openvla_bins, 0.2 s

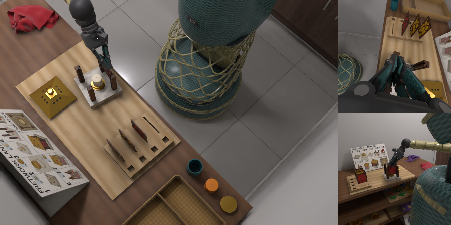R -245 -189 1506, 30 79 53, -84 48 -25, 3. Camera 1506, 6 -38 -92

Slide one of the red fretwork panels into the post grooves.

127 134 142 128 128 128 1
